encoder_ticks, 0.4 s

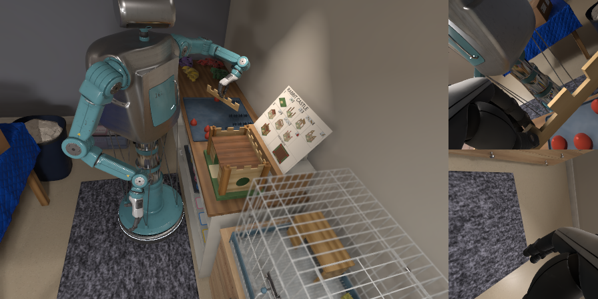R joints -22 22 -16 94 -15 -76 52, 156 -361 732, -53 -18 -83, 74 -57 -35, 96, tips 15 -12 123, 21 106 124, 4 106 125. L joints -11 78 7 102 116 -99 -108, 258 422 1072, -2 -6 -100, 49 87 -6, 0, tips 16 -40 124, 21 -55 125, 4 -54 125. Torso joints 449. Base. Camera 678 -838 1774, -20 73 -65, 91 38 15
1803,2302,1862,3119,1877,1188,2645,96,15,-12,123,21,106,124,4,106,125,1926,2934,2130,3204,3364,917,824,0,16,-40,124,21,-55,125,4,-54,125,449,0,0,2048

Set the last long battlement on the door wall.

1804,2300,1862,3114,1876,1191,2646,96,15,-12,123,21,106,124,4,106,125,1958,2986,2066,3320,3383,898,773,0,19,-58,117,20,-44,121,5,-48,122,450,0,0,2048
